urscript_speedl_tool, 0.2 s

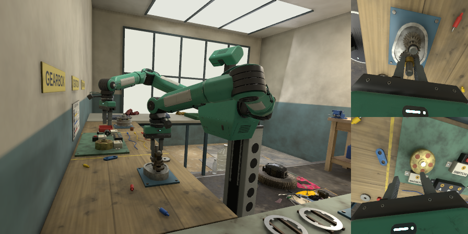R -375 189 1101, 0 100 0, -70 0 72, 50. L -69 267 829, 0 100 0, -94 0 -35, 21. Base. Camera 360, 1 12 99, 100 -5 0

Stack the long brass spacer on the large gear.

speedl(in_tool([0.000, 0.000, 0.000, 0.00, 0.00, 0.00]), a=5) # right
rq_move(138) # right
speedl(in_tool([0.000, 0.000, 0.000, 0.00, 0.00, 0.00]), a=5) # left
rq_move(171) # left
set_base([0.000, 0.000, 0.00])
